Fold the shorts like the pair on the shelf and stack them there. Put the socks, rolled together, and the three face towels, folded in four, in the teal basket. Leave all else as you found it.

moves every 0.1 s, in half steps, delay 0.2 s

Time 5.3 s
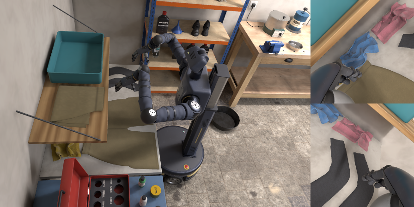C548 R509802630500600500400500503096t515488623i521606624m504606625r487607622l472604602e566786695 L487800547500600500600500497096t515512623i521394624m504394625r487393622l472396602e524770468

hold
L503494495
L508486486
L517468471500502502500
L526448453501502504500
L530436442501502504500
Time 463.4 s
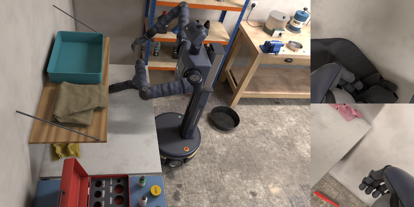C548 R501831705491600498403491479055t515512624i521582625m504582625r487582622l473584609e585734734 L516848611555581479576441472000t516458623i522443626m505444624r488448622l473447609e520792534

Lt501485494i499510496m500503499r500499500l499498500
L500498500503500504500t500498498i499501498m500496500r499492500l499493500
L500496500503500508500t499513501i499490500m499488501r500487500l498486500
L498494498504500509500t499519502i500487500m500486501r500483500l500483500
L498494500504500511500t500521502i500487500m500489501
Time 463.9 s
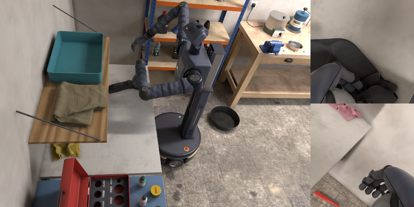C548 R501831705491600498403491479055t515512624i521582625m504582625r487582622l473584609e585734734 L515847611553583481578444471004t515459622i521441625m504440624r487442622l471440609e521792533

L496494501506500513500t500511501i500493500
L494494503506500513500t500503500i500498500m500499500l501498500
L492496501506500513500
L488498502505500515500i500501500
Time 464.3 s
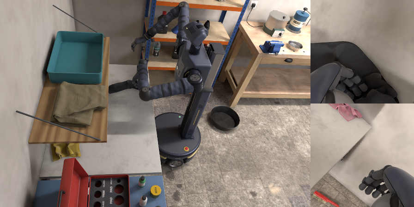C548 R501831705491600498403491479055t515512624i521582625m504582625r487582622l473584609e585734734 L514846612545588484582452469034t515478624i521429625m504429625r487430622l472428609e521791531

L487498504505500515500e499490494
L483498507505500515500
L483498507507500515500
L485498507507500517500
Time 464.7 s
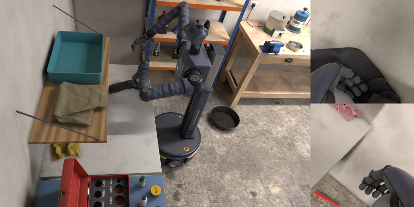C548 R501831705491600498403491479055t515512624i521582625m504582625r487582622l473584609e585734734 L511846613535593487587463468032t515477624i521430625m504430625r487430622l472427609e521790529

L489496504507500517500
L494492501507500517500
L498486500507500519500
L500476500508498521500
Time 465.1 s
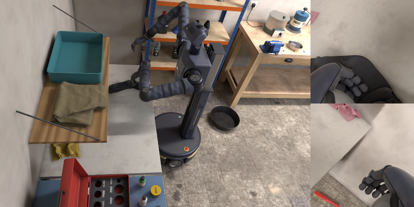C548 R501831705491600498403491479055t515512624i521582625m504582625r487582622l473584609e585734734 L508845614523597492591476466032t515477624i521430625m504430625r487430622l472427609e521790528

L502470500508500521500
L502470498508500521500
L504476497507500519500
L509484496507500519500
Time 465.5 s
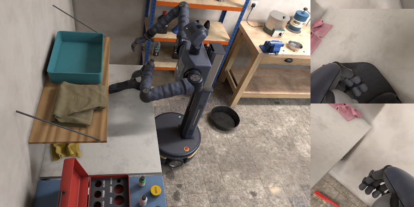C548 R501831705491600498403491479055t515512624i521582625m504582625r487582622l473584609e585734734 L507840614507600498593492465032t515477624i521430625m504430625r487430622l472427609e522788525

L515492495506500521500
L525496489506500521500e504504491
L532496486507500519500e506504487
L540496485507500519500e506512491
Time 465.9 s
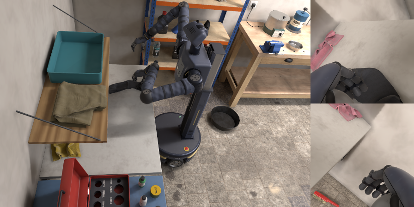C548 R501831705491600498403491479055t515512624i521582625m504582625r487582622l473584609e585734734 L510837613492600503593508465032t515477624i521430625m504430625r487430622l472427609e523789523

L544498484507500519500e507518495
L534500488505500515500e504514497
L521500492503500508500e502506500
L509500496
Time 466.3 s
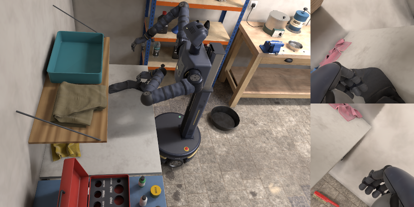C548 R501831705491600498403491479055t515512624i521582625m504582625r487582622l473584609e585734734 L518836610479597508591523466032t515477624i521430625m504430625r487430622l472427609e524792521

L504500499500500500500
L500500500
hold
hold
hold
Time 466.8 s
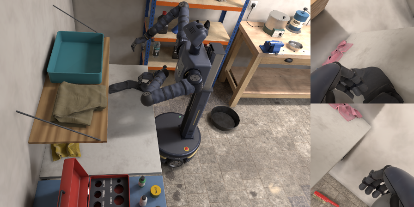C548 R501831705491600498403491479055t515512624i521582625m504582625r487582622l473584609e585734733 L519837610478597509591524466032t515477624i521430625m504430625r487430622l472427609e524792521

L504502499500500502500t500505500i500495500m500495500r500495500l500495500
L508508501501500504500
L516516501501500506500
L523520502501500506500
L521522502503500506500
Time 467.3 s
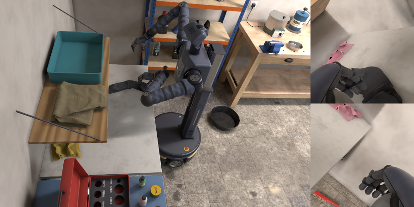C548 R501831705491600498403491479055t515512624i521582625m504582625r487582622l473584609e585734733 L520838610475596509590526467041t515481624i521425625m504425625r487425622l472423609e524794522

L513522502
L506522501500500502500
L502520500
L500520500
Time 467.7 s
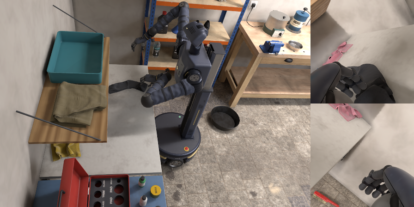C548 R501831705491600498403491479055t515512624i521582625m504582625r487582622l473584609e585734733 L523843610472596510590529467042t515482624i521425625m504425625r487425622l472423609e525798523

L498520500e502504502
L496518501e500502502
L496516499e502502500
L496512499
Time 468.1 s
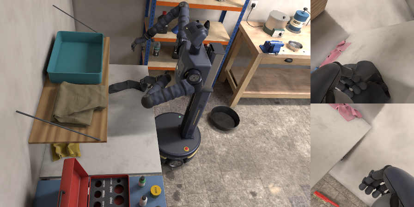C548 R501831705491600498403491479055t515512624i521582625m504582625r487582622l473584609e585734734 L523847610472596510590530467042t515482624i521425625m504425625r487425622l472423609e525800524

L498508500
hold
hold
hold
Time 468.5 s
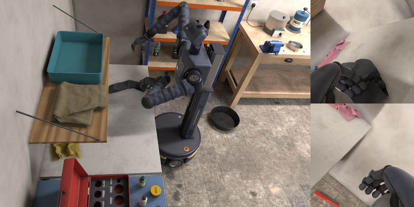C548 R501831705491600498403491479055t515512624i521582625m504582625r487582622l473584609e585734734 L523849610472596510590529467042t515482624i521425625m504425625r487425622l472423609e526800523

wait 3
L498502500
hold
L500502498
hold
hold
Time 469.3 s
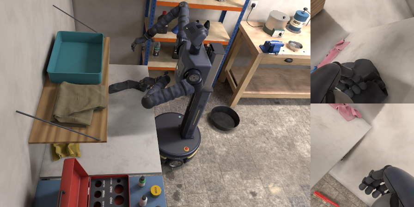C548 R501831705491600498403491479055t515512624i521582625m504582625r487582622l473584609e585734734 L522849610472596510590529467042t515482624i521425625m504425625r487425622l472423609e526801523

hold
L498500500t500491500i500508500m500509500r500509500l500507500
L496500501t500488500i500512500m500512500r500512500l500511500
L494498501t500498500i500501500m500501500r500505499l500506500
L496498503t501491498i500504499m500502499r500505499l500506500
L496500503t502482495i500509498m500504498r500504500l500505500
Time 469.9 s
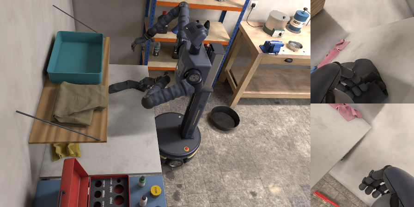C548 R501831705491600498403491479055t515512624i521582625m504582625r487582622l473584609e585734734 L522849610472596510590529467025t515473624i521433625m504434626r487434622l472431610e526800523

L494500503t502476493i499514497m500509498
L494500501
L494500501t501490497i500506498m500505499r500503500l500502500
L494500501t500494498r500503500l500503500
